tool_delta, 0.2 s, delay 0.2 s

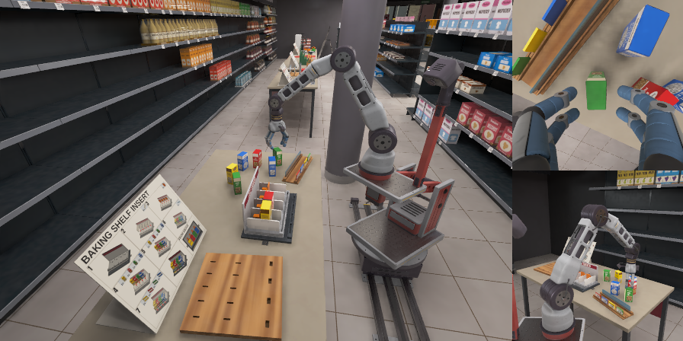R 98 620 1395, 1 100 0, -94 1 -35, 58, tips 19 -37 147, 18 37 146, -18 37 146, -18 -37 146. Base. Camera 747, -2 49 87, 100 4 0

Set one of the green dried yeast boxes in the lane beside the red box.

R501498523499499501491t500505500i500495500m500495500r500505500 B500500500
